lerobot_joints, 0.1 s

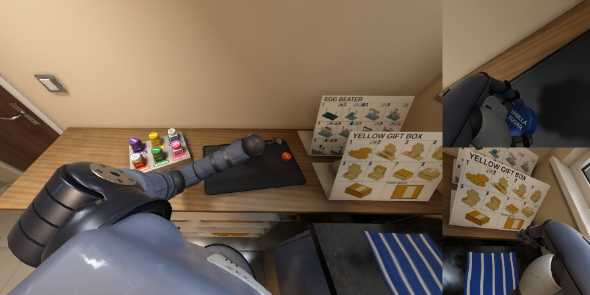R joints 58 105 -32 132 -86 73 -146, 379 -381 370, 0 0 -100, 100 0 0, 96, tips 15 -12 123, 21 106 124, 4 106 125, -13 107 122, -28 104 102. L joints 25 18 -35 108 -7 -109 73, 519 190 73, 1 -1 -100, -71 -70 0, 37, tips 15 -19 124, 24 -71 125, 7 -72 125, -10 -41 57, -22 -41 51. Torso joints 837. Base. Head 34 50. Camera 114 42 634, 53 35 -77, 55 -83 0
{"right_j1.pos": 57.9, "right_j2.pos": 105.0, "right_j3.pos": -32.2, "right_j4.pos": 131.5, "right_j5.pos": -86.2, "right_j6.pos": 72.9, "right_j7.pos": -145.8, "right_grip.pos": 100, "right_thumb_x.pos": 14.9, "right_thumb_y.pos": -12.0, "right_thumb_z.pos": 123.1, "right_index_x.pos": 21.1, "right_index_y.pos": 105.6, "right_index_z.pos": 124.2, "right_middle_x.pos": 4.0, "right_middle_y.pos": 106.3, "right_middle_z.pos": 125.3, "right_ring_x.pos": -12.5, "right_ring_y.pos": 106.7, "right_ring_z.pos": 121.6, "right_little_x.pos": -28.2, "right_little_y.pos": 104.4, "right_little_z.pos": 102.2, "left_j1.pos": 24.9, "left_j2.pos": 18.4, "left_j3.pos": -35.3, "left_j4.pos": 108.1, "left_j5.pos": -7.4, "left_j6.pos": -109.0, "left_j7.pos": 72.6, "left_grip.pos": 39, "left_thumb_x.pos": 15.0, "left_thumb_y.pos": -19.3, "left_thumb_z.pos": 124.2, "left_index_x.pos": 23.6, "left_index_y.pos": -71.3, "left_index_z.pos": 125.4, "left_middle_x.pos": 6.5, "left_middle_y.pos": -72.0, "left_middle_z.pos": 125.4, "left_ring_x.pos": -10.0, "left_ring_y.pos": -41.3, "left_ring_z.pos": 57.1, "left_little_x.pos": -21.6, "left_little_y.pos": -41.1, "left_little_z.pos": 51.5, "t1.pos": 837.5, "forward.pos": 0.0, "left.pos": 0.0, "turn_left.pos": 0.0, "pan.pos": 33.5, "tilt.pos": 50.4}

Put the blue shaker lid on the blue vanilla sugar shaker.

{"right_j1.pos": 57.9, "right_j2.pos": 105.0, "right_j3.pos": -32.1, "right_j4.pos": 131.6, "right_j5.pos": -86.2, "right_j6.pos": 73.0, "right_j7.pos": -145.8, "right_grip.pos": 100, "right_thumb_x.pos": 14.9, "right_thumb_y.pos": -12.0, "right_thumb_z.pos": 123.1, "right_index_x.pos": 21.1, "right_index_y.pos": 105.6, "right_index_z.pos": 124.2, "right_middle_x.pos": 3.9, "right_middle_y.pos": 106.3, "right_middle_z.pos": 125.3, "right_ring_x.pos": -12.6, "right_ring_y.pos": 106.7, "right_ring_z.pos": 121.6, "right_little_x.pos": -28.2, "right_little_y.pos": 104.3, "right_little_z.pos": 102.2, "left_j1.pos": 22.1, "left_j2.pos": 23.7, "left_j3.pos": -28.8, "left_j4.pos": 112.0, "left_j5.pos": -5.9, "left_j6.pos": -112.3, "left_j7.pos": 73.9, "left_grip.pos": 24, "left_thumb_x.pos": 17.2, "left_thumb_y.pos": -47.3, "left_thumb_z.pos": 116.3, "left_index_x.pos": 22.0, "left_index_y.pos": -57.9, "left_index_z.pos": 122.1, "left_middle_x.pos": 5.5, "left_middle_y.pos": -57.0, "left_middle_z.pos": 120.4, "left_ring_x.pos": -10.0, "left_ring_y.pos": -41.4, "left_ring_z.pos": 57.0, "left_little_x.pos": -21.1, "left_little_y.pos": -40.6, "left_little_z.pos": 51.5, "t1.pos": 837.4, "forward.pos": 0.0, "left.pos": 0.0, "turn_left.pos": 0.0, "pan.pos": 33.5, "tilt.pos": 50.4}
